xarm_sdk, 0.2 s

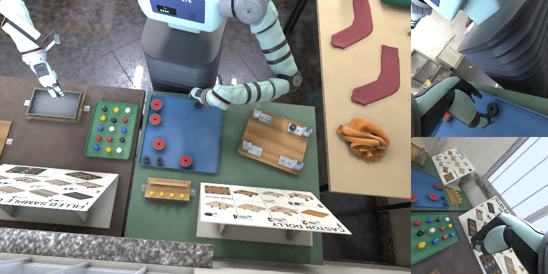R 470 -299 219, 14 10 -98, 81 57 17, 0, tips 12 34 104, 18 42 105, 4 41 105. L 303 126 49, 0 0 -100, 37 93 0, 24, tips 12 -14 105, 12 -65 105, 6 -37 62. Base. Camera 794 206 1065, -33 -2 -94, -22 97 6
right.set_servo_cartesian([469.5, -299.5, 218.9, 169.9, 0.1, 125.0])
right.set_gripper_position(0)
right.move_thumb(12.4, 33.9, 104.4)
right.move_index(17.8, 41.8, 105.4)
right.move_middle(3.5, 41.0, 104.9)
left.set_servo_cartesian([303.3, 125.9, 49.0, 179.8, -0.3, 158.4])
left.set_gripper_position(257)
left.move_thumb(12.3, -13.7, 104.9)
left.move_index(12.5, -64.7, 105.5)
left.move_middle(5.6, -36.7, 62.5)
base.move(0.0, 0.0, 0.0)

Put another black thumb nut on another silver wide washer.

right.set_servo_cartesian([469.6, -299.3, 218.8, 169.9, 0.1, 125.1])
right.move_thumb(12.8, 37.7, 103.2)
right.move_index(17.5, 39.2, 104.8)
right.move_middle(3.6, 40.4, 104.6)
left.set_servo_cartesian([303.2, 124.7, 48.2, 179.9, -0.1, 158.5])
left.move_index(12.5, -64.8, 105.4)
left.move_middle(5.6, -36.7, 61.7)
